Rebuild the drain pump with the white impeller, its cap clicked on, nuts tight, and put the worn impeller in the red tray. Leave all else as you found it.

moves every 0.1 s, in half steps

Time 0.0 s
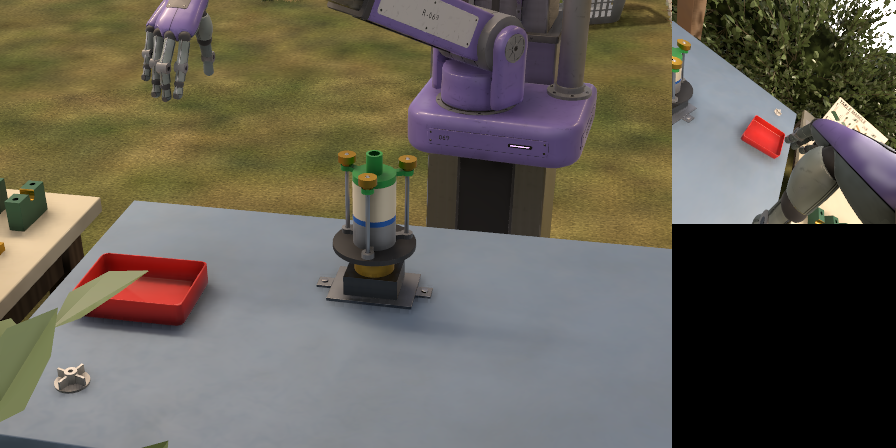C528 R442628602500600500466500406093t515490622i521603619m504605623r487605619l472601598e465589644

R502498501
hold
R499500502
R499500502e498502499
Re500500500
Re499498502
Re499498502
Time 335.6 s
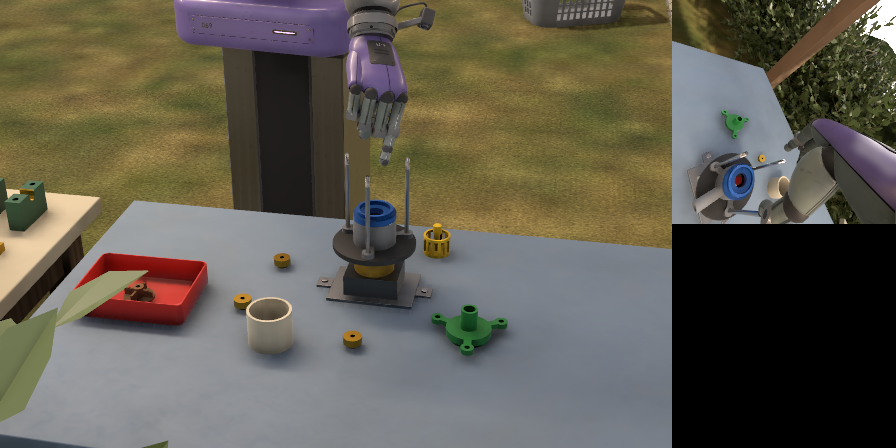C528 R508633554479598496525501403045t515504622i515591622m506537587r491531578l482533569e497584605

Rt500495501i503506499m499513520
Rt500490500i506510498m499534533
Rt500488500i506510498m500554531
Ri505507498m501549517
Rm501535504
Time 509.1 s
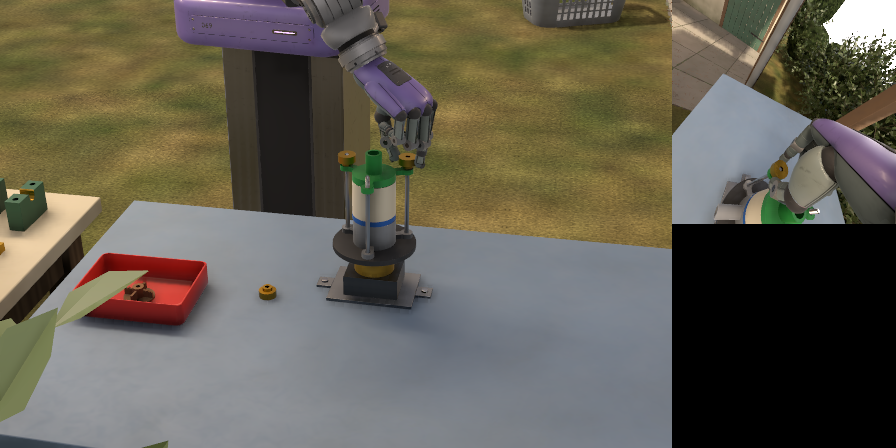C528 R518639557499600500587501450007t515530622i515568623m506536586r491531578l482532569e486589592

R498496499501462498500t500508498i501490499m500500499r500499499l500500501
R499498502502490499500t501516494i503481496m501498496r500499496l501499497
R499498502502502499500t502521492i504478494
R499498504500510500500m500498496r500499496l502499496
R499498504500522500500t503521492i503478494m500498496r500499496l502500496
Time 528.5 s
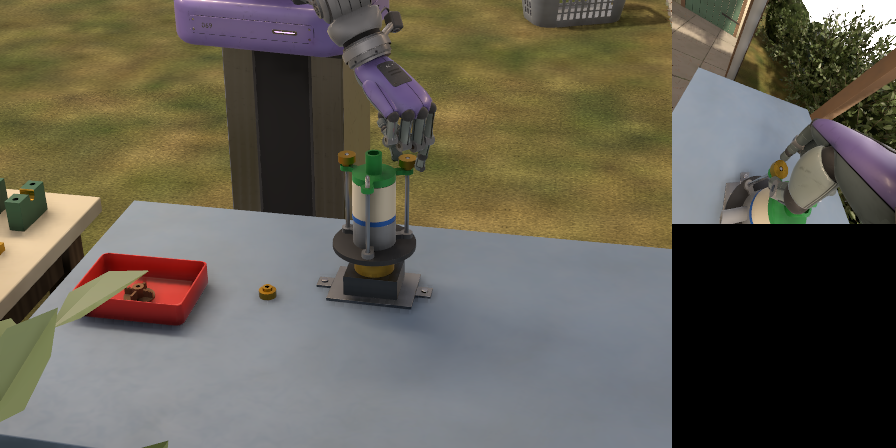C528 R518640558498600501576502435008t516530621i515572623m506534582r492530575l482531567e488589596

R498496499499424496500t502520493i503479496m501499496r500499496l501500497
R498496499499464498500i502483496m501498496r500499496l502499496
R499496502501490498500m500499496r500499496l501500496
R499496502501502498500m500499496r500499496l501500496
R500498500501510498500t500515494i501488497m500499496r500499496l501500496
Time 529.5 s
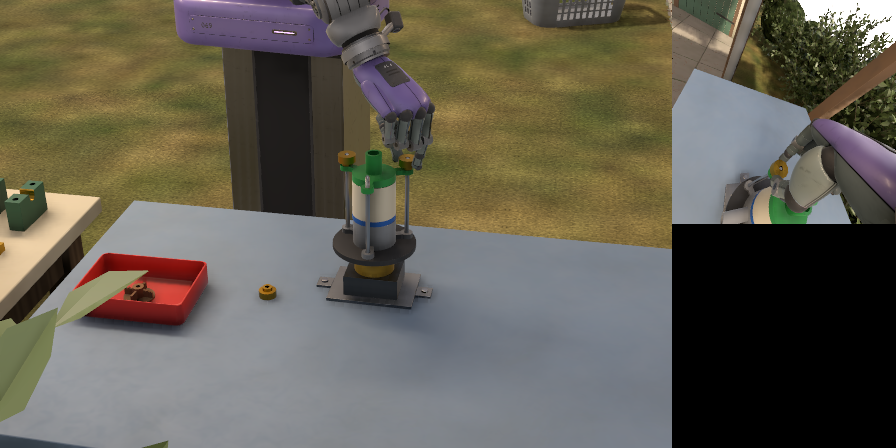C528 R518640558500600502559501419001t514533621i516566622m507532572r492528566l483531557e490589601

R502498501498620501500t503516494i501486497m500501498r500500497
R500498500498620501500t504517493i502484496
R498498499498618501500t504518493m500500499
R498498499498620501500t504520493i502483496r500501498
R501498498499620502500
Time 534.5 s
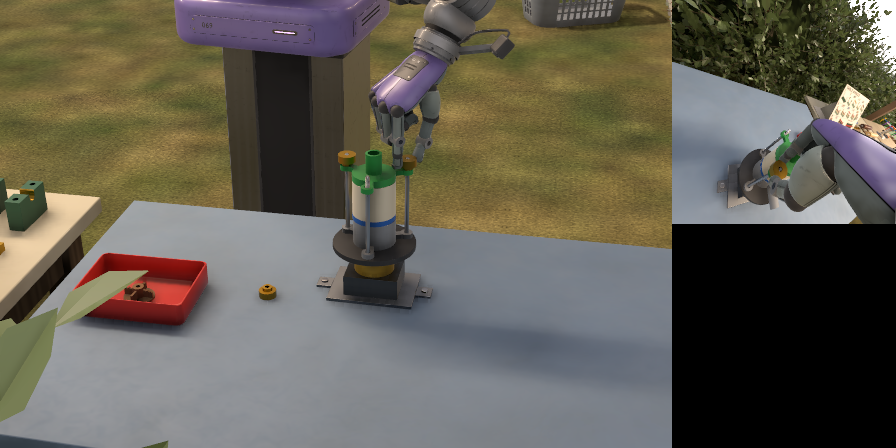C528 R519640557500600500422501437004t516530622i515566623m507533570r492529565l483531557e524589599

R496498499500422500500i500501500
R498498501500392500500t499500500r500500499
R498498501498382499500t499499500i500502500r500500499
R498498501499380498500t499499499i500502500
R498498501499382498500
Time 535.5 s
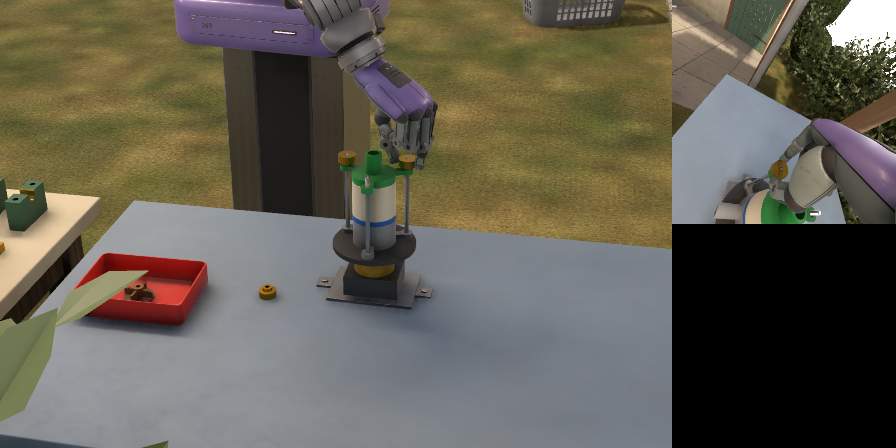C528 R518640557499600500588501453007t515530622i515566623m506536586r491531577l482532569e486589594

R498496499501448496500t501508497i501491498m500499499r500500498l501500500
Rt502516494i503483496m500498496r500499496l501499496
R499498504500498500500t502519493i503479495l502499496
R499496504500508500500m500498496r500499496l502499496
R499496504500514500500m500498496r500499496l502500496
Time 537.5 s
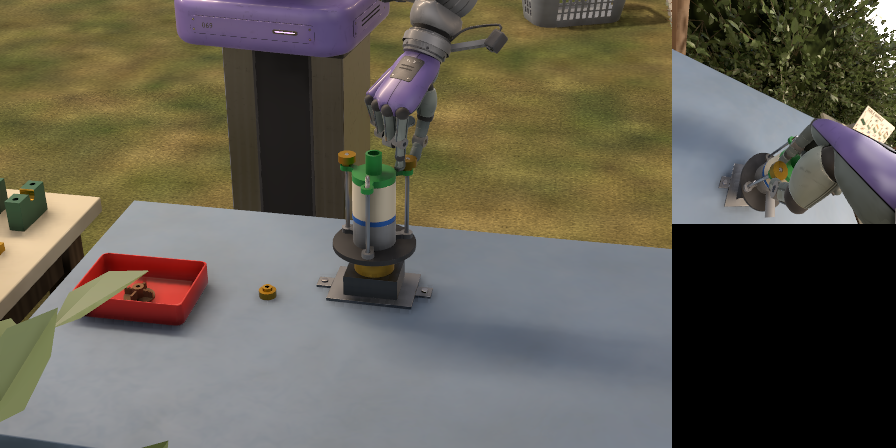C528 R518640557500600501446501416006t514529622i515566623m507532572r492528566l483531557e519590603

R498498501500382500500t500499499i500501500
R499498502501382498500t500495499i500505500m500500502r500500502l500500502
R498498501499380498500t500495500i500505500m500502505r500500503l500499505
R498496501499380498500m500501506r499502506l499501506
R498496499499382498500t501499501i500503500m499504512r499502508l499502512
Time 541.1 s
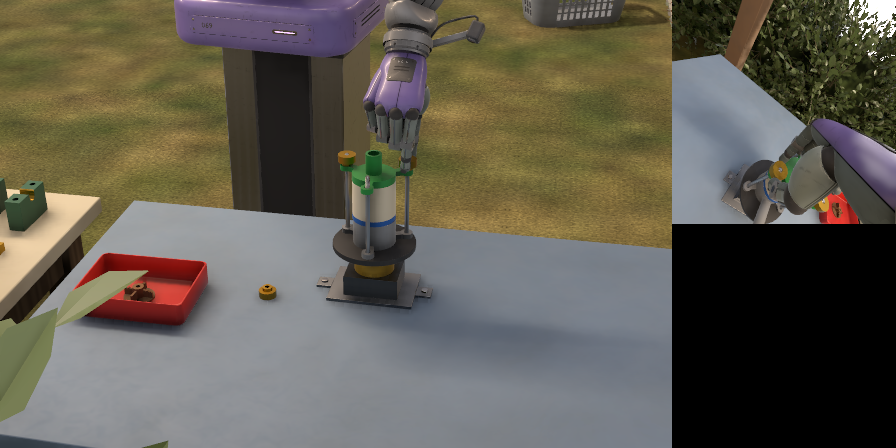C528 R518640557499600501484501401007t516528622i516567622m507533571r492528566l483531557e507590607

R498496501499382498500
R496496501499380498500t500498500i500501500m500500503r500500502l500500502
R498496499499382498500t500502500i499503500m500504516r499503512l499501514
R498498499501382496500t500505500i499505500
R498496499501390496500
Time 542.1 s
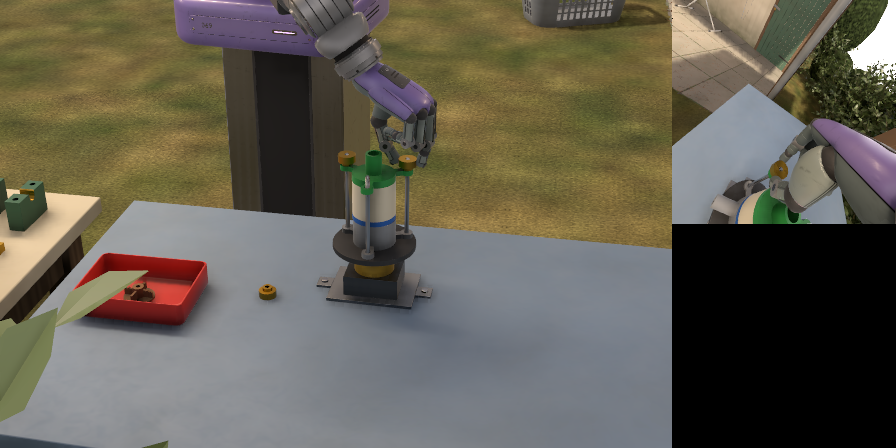C528 R518640557500600500594500465005t515531621i516567622m507536584r491531577l482532568e485590588

R500498500500526500500t502519493m500498496r500499496l502499496
R499498502500562500500m500498496r500499496l501499496
R499498502500596500500m500499496r500499496l501499496
R499498502500616500500m500499496r500499496l501499496
R499498502498618499500t505519493i502485497m500499496r500499496
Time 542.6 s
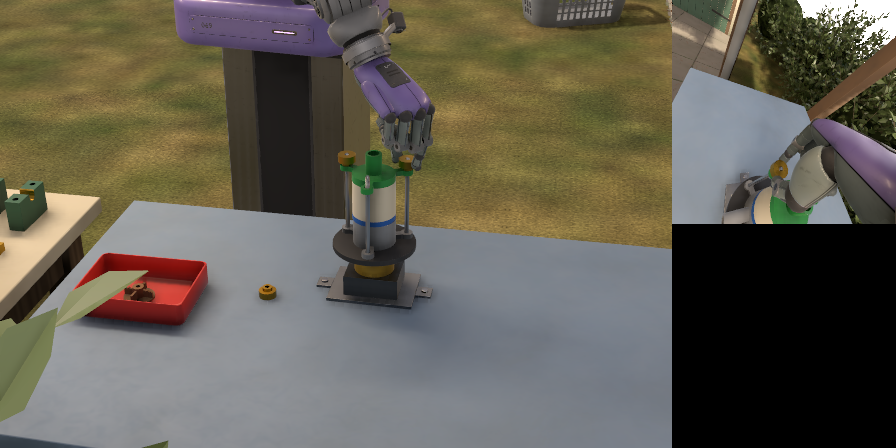C528 R518640557500600502565501424002t513532621i516566622m507533579r492529572l484530562e491590601

R499498502498618501500m500499496r500499496l500500498
R500498500498618501500m500499496r500499496
R501498498498620501500t505518493i502484496m500499496r500499496l500501499
R499498498499618502500
R499498498499620502500i502485496m500500497r500500497l500501499
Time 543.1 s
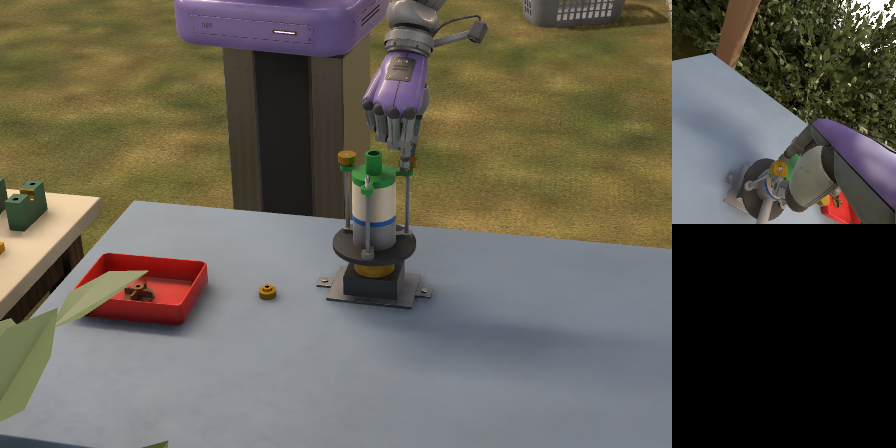C528 R518640558502600501458501409001t513533621i516565622m507532573r492528567l484530558e513590606

R498498499499610504500t504513495i501490497r500500498
R498498499499570504500t501504499i500498500m500500501r500500501
Rt501500500i500501500l500499501
Rt501500500i500501500
Rt501500500i500501500
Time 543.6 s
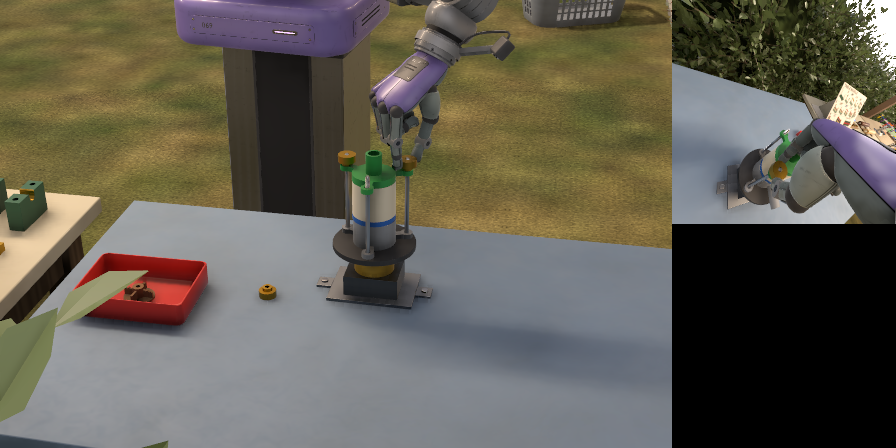C528 R518640557500600500419500441004t512530622i516566622m507532573r492528567l483530558e525590598

Rt501500499i500502500
Rt501499499i499503500
Ri500502500
Rt501499500i500499500
hold
Ri500497500
Ri500499500m500500501l500500501
Rt501496500i499502500m500502507r500500503l500501505
Ri499503500m500501506r499503506
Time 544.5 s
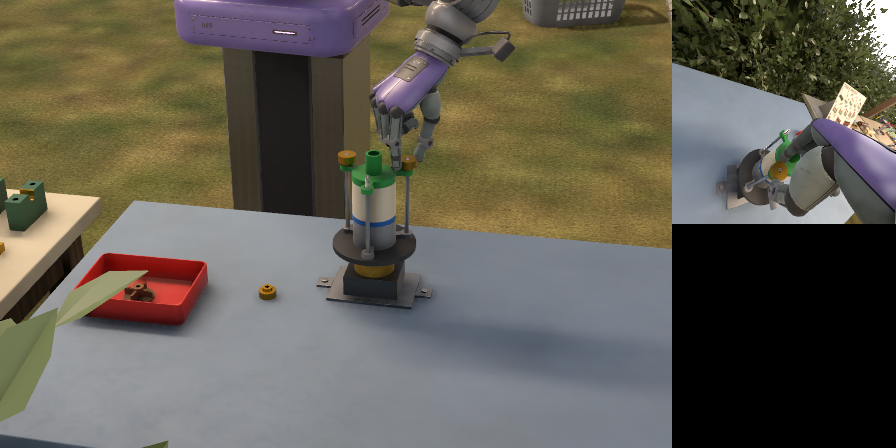C528 R518640557500600500419500441009t514526621i516568623m507533576r492528569l483530561e525590598

R498494501t501496501i499504501r499503506l499502508
R498476501t501495501i499505501m499503507r499502505
R498456501r500501503l500501503
R492448500499496498500i500503500m499503506r500501503l500501502
R482450499497492497500l500501502
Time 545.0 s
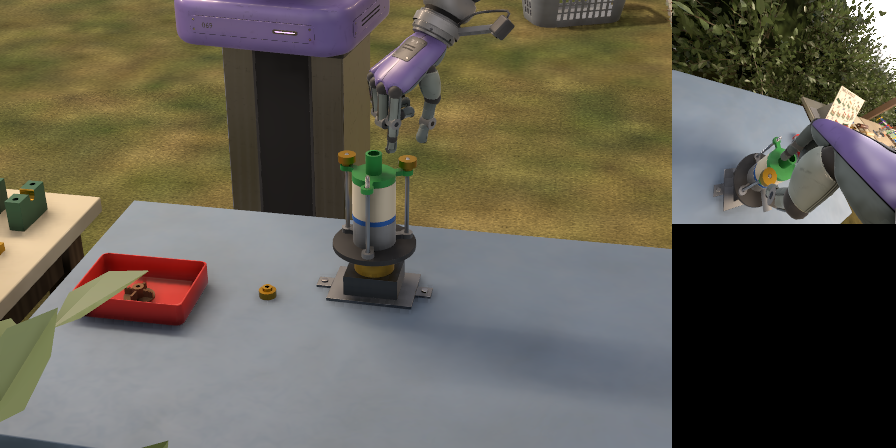C528 R517632557501600499420500440019t515521622i515574623m506536585r491531577l482532567e524584598

R455458498495482495500m500501502l500501504
R427470495491474494500
R403486492489466489500l500500502
R391502489487462488500
R389522491487460486500l500500501
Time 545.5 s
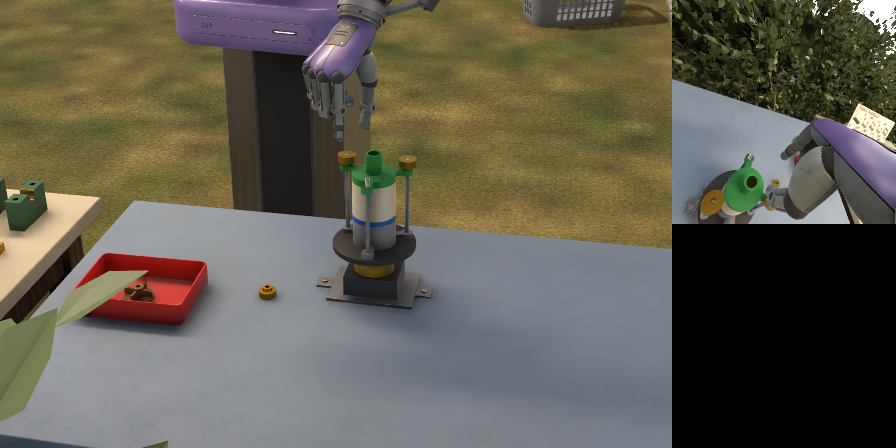C528 R497628555510599493439501421020t515521622i515574623m506537586r491531578l482532570e500580605

R391540489489460487500
R403558490490460485500
R413574491492460485500
R427586495492462483500
R439596494494462484500
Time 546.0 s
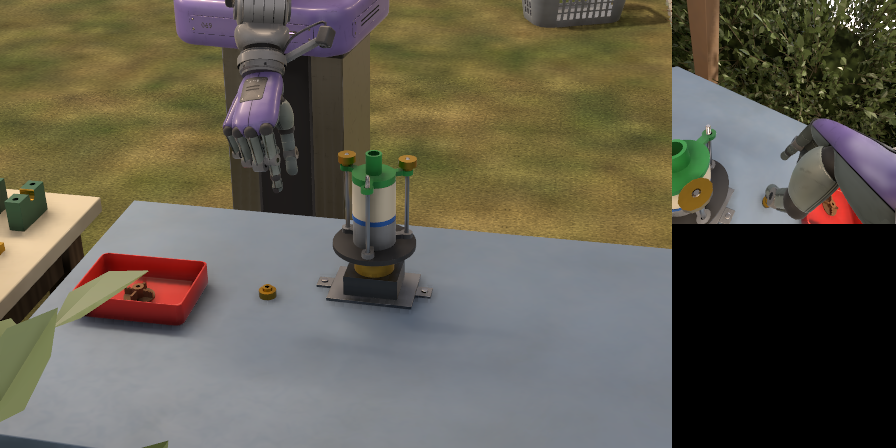C528 R476646552526596492470501404020t515521622i515574623m506537586r491531578l482532570e467594609

R452604495495460482500
R462608496495460482500
R472606497496464482500
R482596497500466485500
R490578499501472488500
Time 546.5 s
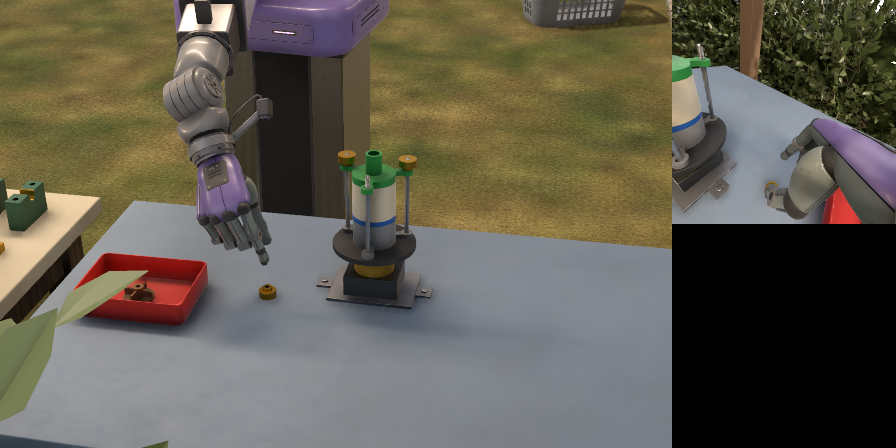C528 R469672551541591502503500400020t515521622i515574623m506537586r491531578l482532570e447619603

R494556500500480492500
R498530501499488496500
hold
hold
hold
hold
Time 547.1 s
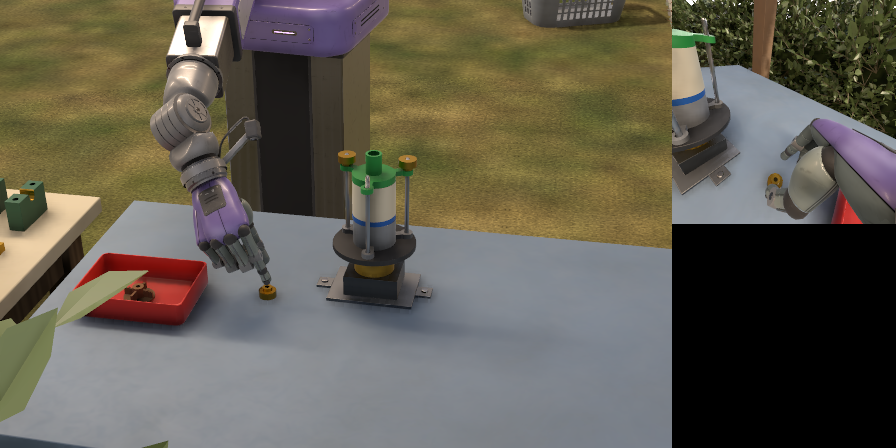C528 R469678551544590504510500401020t515521622i515574623m506537586r491531578l482532570e443626600

hold
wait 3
R498512501500502500500
R498526501
R498532501500502500500
R498528501
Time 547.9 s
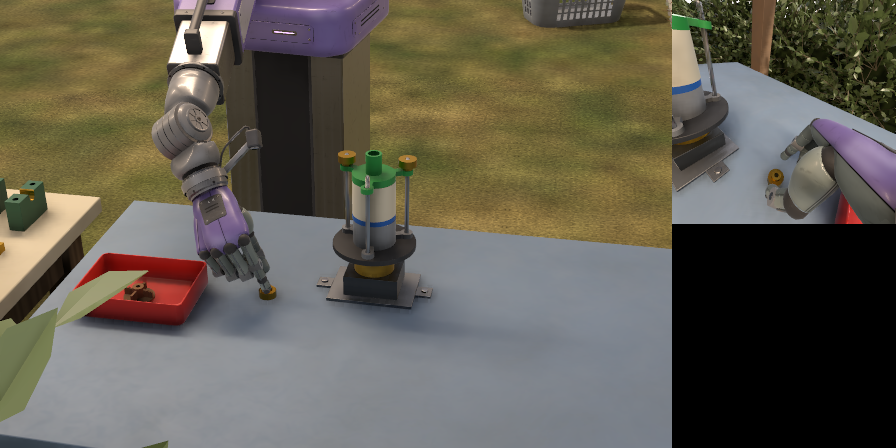C528 R468682551543590504509500400020t515521622i515574623m506537586r491531578l482532570e443630600

R499518504
hold
hold
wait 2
R498500499
R498502499
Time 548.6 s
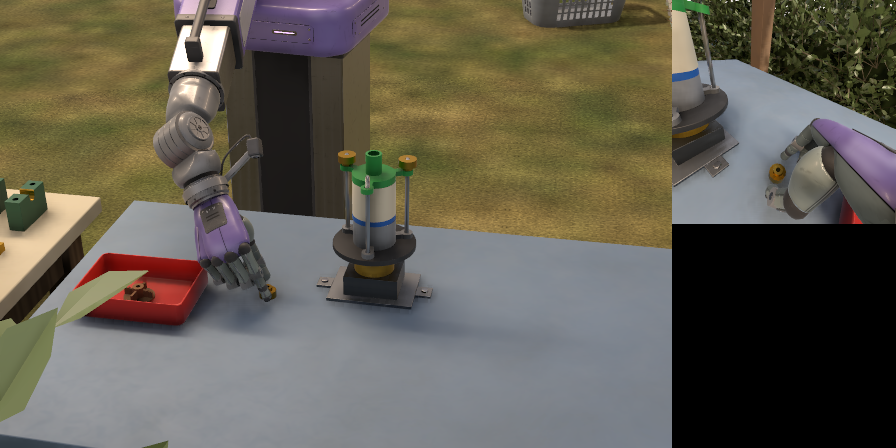C528 R468685551543590504509500400020t515521622i515574623m506537586r491531578l482532570e443632600

R498504501
R499506502
R499506502
R499504502
R498502501
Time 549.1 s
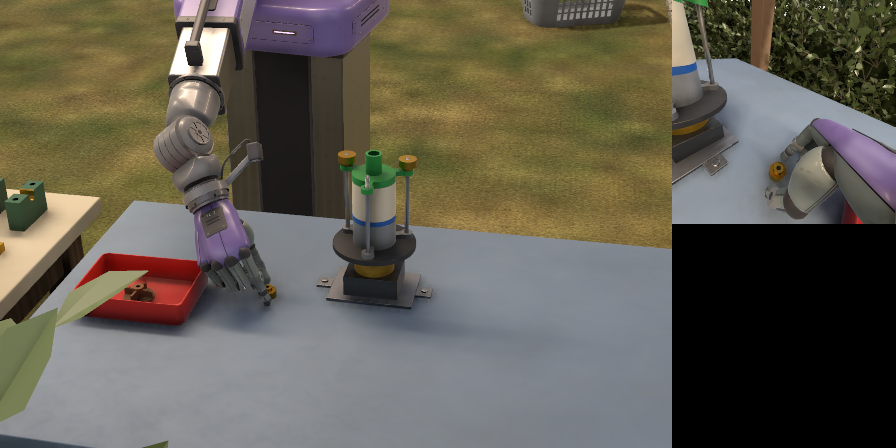C528 R468686551543590504509500400020t515521622i515574623m506537586r491531578l482532570e443633600

R499498502
hold
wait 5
Rt500502500i500492500
Rt500505500i501489499
hold
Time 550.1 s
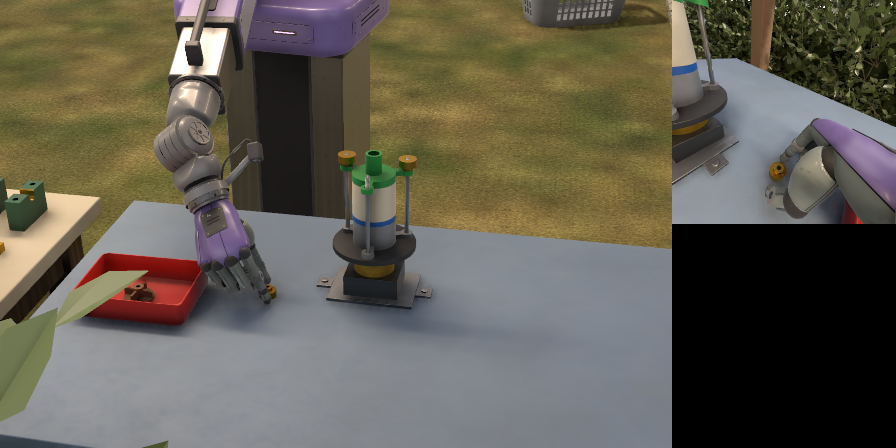C528 R468686551543590504509500400015t515522622i516568623m506537586r491531578l482532570e443633600

Rt499505500i500495499
Rt500505500
Rt500505500i499500500
Rt500501500i500505501
Rt500505498i500499500m500499499r500500499l501500500
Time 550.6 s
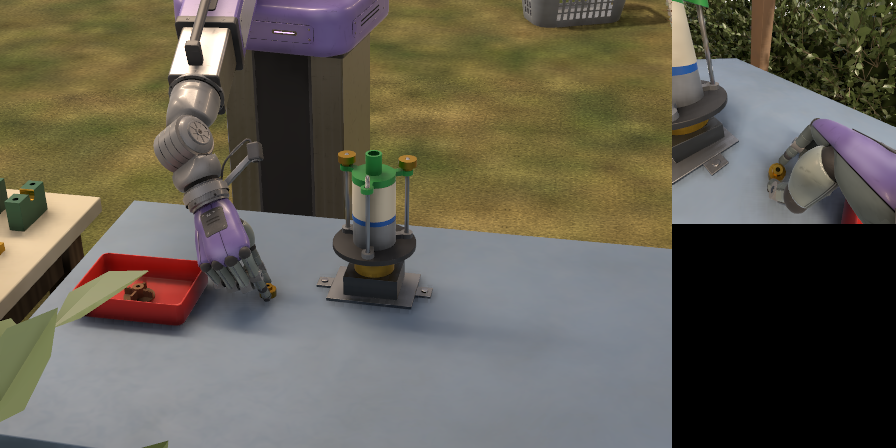C528 R468686551543590504509500400009t516527623i515566623m506537586r491531578l482532570e443633600

Rt500509497i501494499m500498496r500499496l501499497
Rt501514496i502488498l502499496
Rt500510497i501491498m500498496r500499496
Rt500505499i500495499m501498496r500499496l502500496
Rt500503499i500496499m501499496r500499496l501499496
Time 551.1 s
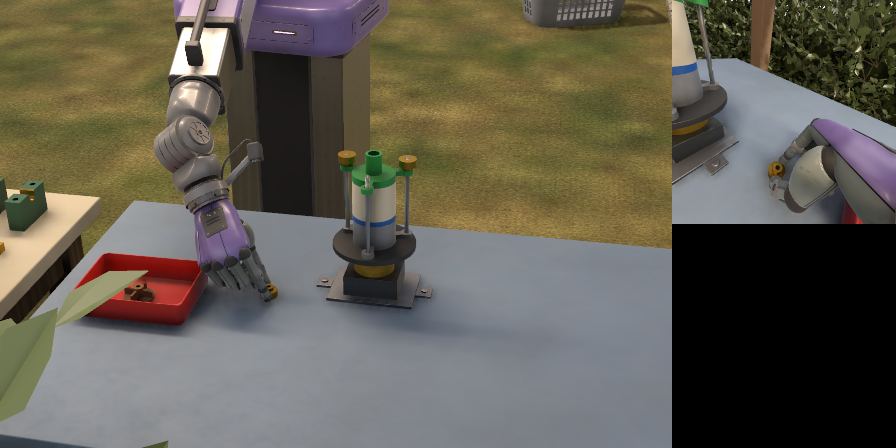C528 R468686551543590504509500400003t515531621i515565622m506534581r492530574l483531565e443633600

Rt501503499m500499496r500499496l501500497
Rm500499497r500499496l500500498
Rm500500497r500500496
R498490501
R498476501
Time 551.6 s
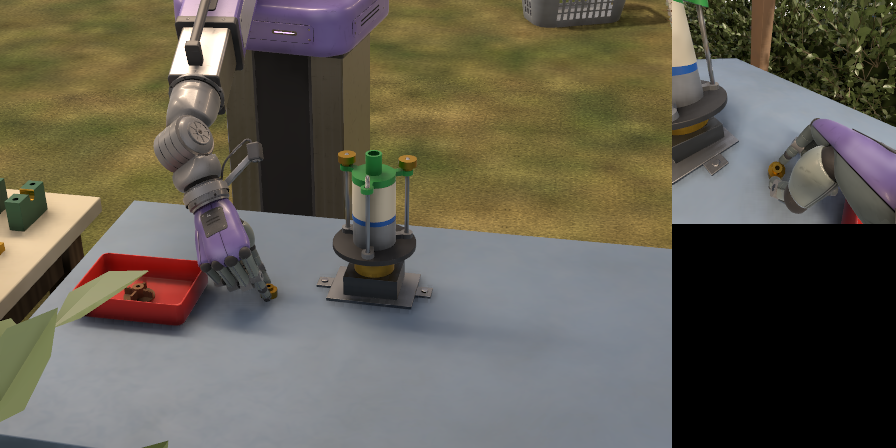C528 R468686551543590504509500400004t515530621i515565622m507533577r492529570l483531561e443633600

R499468502499496504500
R501472502499488512500
R502482501497478520500t500503500
R504490501495472526500t500503500i500498500m500500499r500500498
R504494501494476523500t499498501i499506501m499503511r499502509l499502510
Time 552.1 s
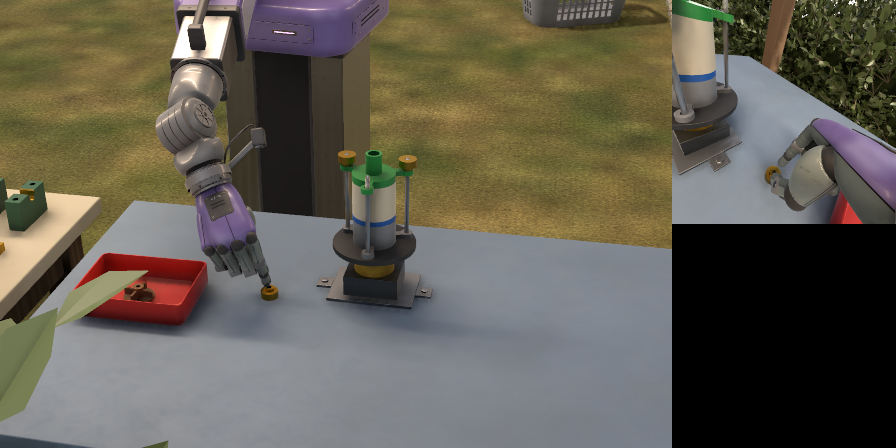C528 R468681551531595507522500402000t516535621i516561622m507533576r492530569l483531561e445626598

R502496501496486514500t499501502i499503501
Rt499502501i500499500
R498498501l500501503
Rt500505500i501495499
Rt500504500i501495499
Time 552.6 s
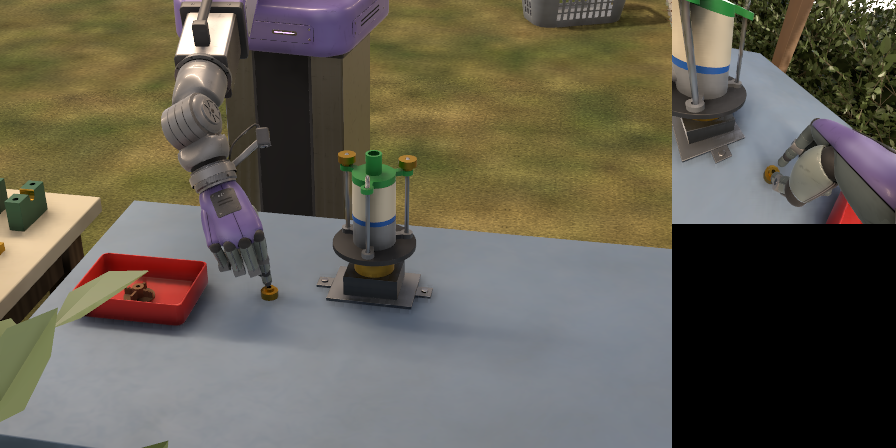C528 R468681551525597507528500404000t515537622i516561622m506536587r491532579l481532570e446625597

Rt500504500
Rt500504500i500499500
Rt500504500i500499500
Rt500496500i500503501
Rt500492499i499506501
Rt499489499i498509501
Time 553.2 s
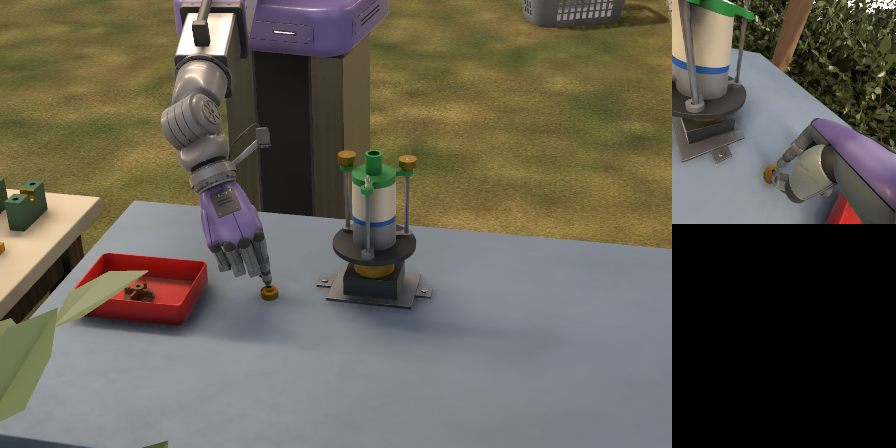C528 R468681551525597507528500404000t515537622i516560622m506537587r491532579l481532570e446625597

Rt500488500i499510501
Rt500488500i499511501
Rt500491500
hold
hold
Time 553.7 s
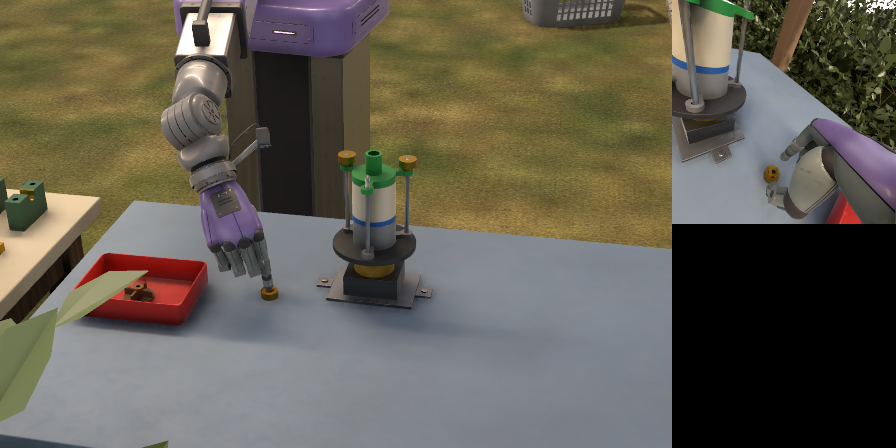C528 R468681551525597507528500404018t515522622i515573623m506537587r491532579l481532570e446625597

hold
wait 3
R500498500500498500500
R500498500502494494500
R498500499503488488500
R498502499504482485500
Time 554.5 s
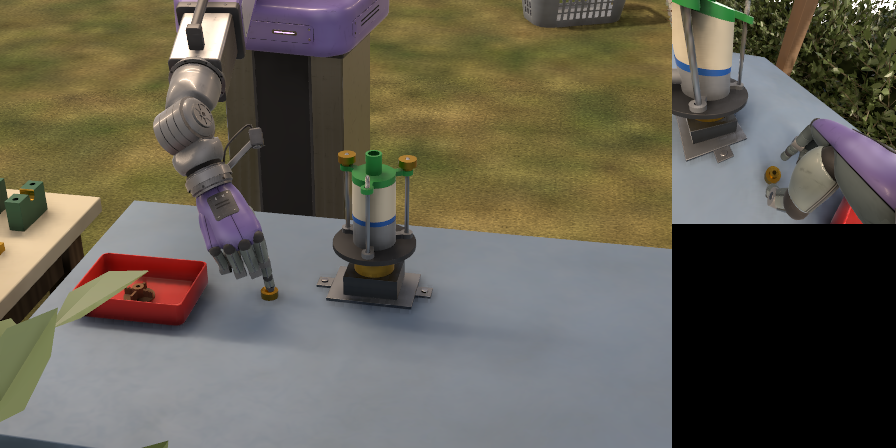C528 R469681551528596509532500405019t515521622i515573623m506537587r491532579l481532570e444626596

R499502498506480485500
R501500498507480483500
R499500498507480483500
R501504498508482486500
R499508498508484488500
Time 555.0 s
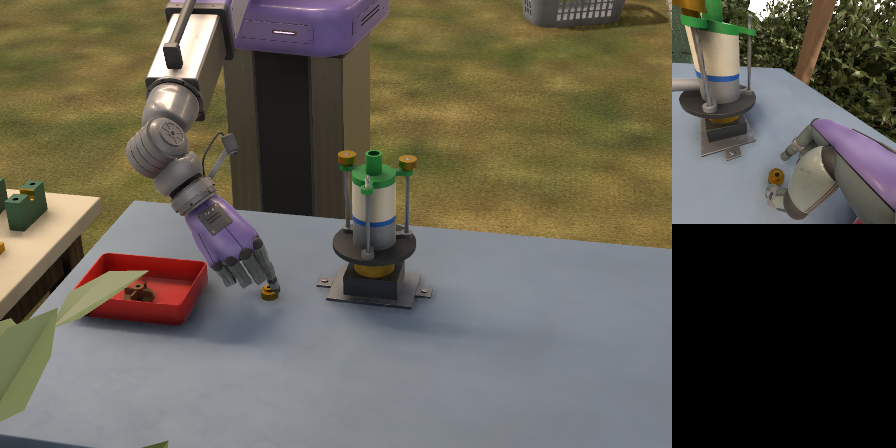C528 R469682550538590522549500413019t515521622i515573623m506537587r491532579l481532570e437630587

R498516499505490491500
R498522501
R499520502
R499512502
hold
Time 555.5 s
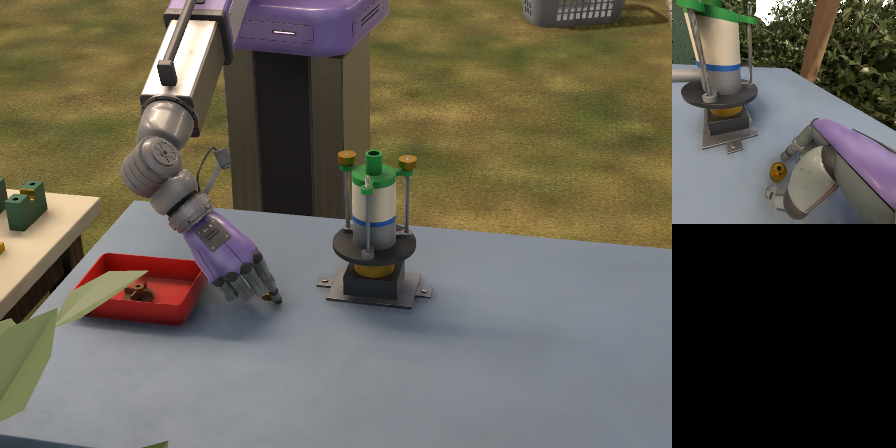C528 R469686550540588524552500414019t515521622i515573623m506537587r491532579l481532570e435635584

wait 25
Rt501500501
hold
Rt501500500
hold
hold
R499498502t499500500
Rt499503500i500492499
Rt499505500i501490499
R499498502t500505500
Rt500505500i501498500
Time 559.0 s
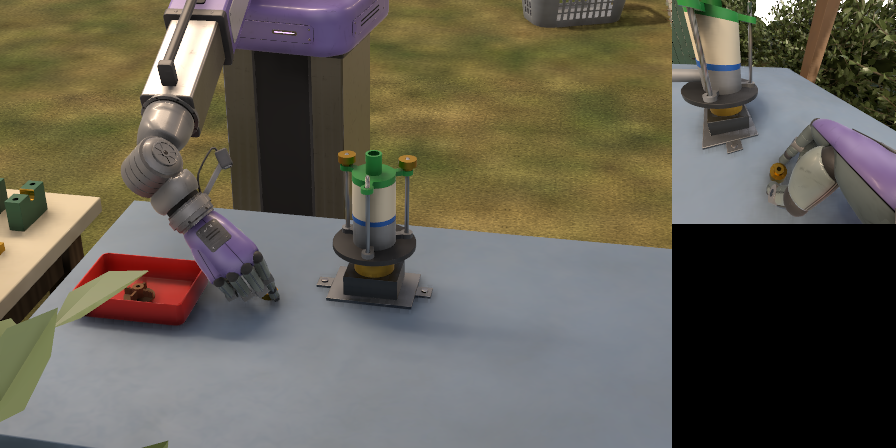C528 R469686550540588524552500414012t515524622i515566623m506537587r491532579l481532570e435635584

Rt500505500
Rt500505500i499500500
Rt500505500i500499500
Rt500501500i500498500
Rt500506498i501497499m500500499r500499499l501500500
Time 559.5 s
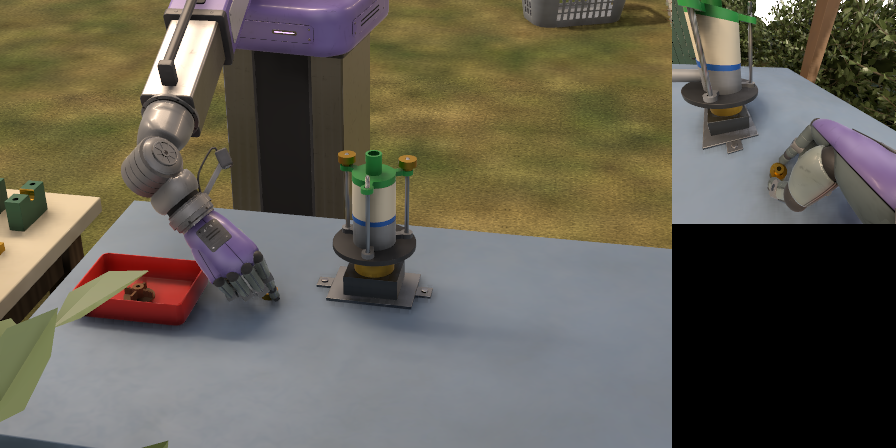C528 R469686550540588524552500414007t516529623i516566623m506536587r491532579l481532570e435635584

Rt500512496i501489498m500498496r501499496l501499497
Rt501519493i502483496l502499496
Rt501513496i502487498m501498496r500499496
Rt501506498i501494499m501498496r500499496l502500496
Rm500498496r500499496l501499496
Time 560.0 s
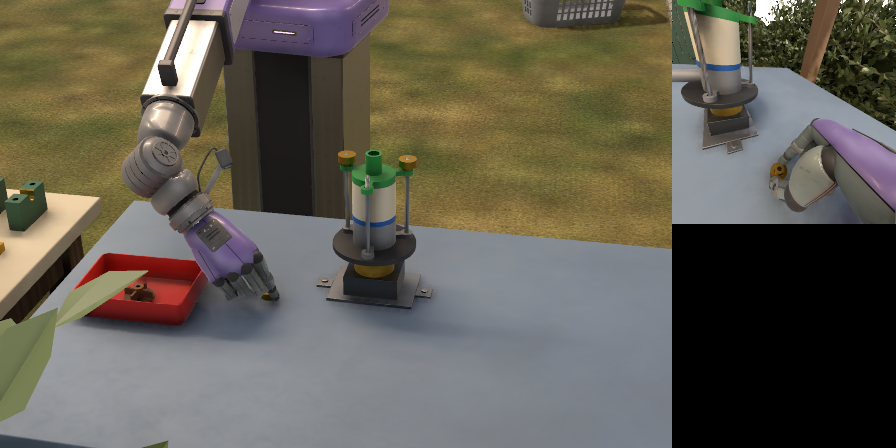C528 R469686550540588524552500414003t515531622i516564623m507534582r492530575l483531566e435635584

Rm500499496r500499496l501499496
Rt501508498m500499496r500499496l501499496
Rm500499496r500499496
Rm500499496r500499496l501500498
R499486502t502508498m500499496r500499496l500501498
R499472502
